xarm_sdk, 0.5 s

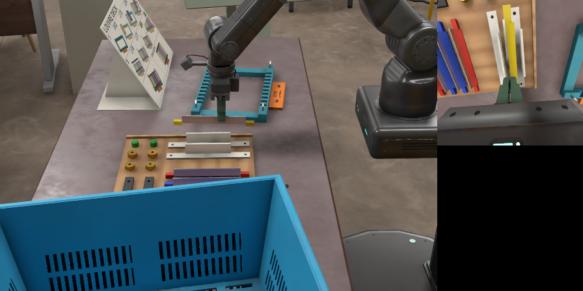R 545 36 118, 1 0 -100, -4 -100 0, 2. Base. Camera 516 1531 951, 2 -85 -53, -100 -1 -2
arm.set_servo_cartesian([545.4, 36.4, 117.6, -179.9, -0.8, -2.4])
arm.set_gripper_position(17)
base.move(0.0, 0.0, 0.0)

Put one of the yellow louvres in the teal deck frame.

arm.set_servo_cartesian([521.7, -85.0, 118.4, -180.2, -1.7, -5.0])
arm.set_gripper_position(0)
base.move(-0.2, 0.0, 0.0)
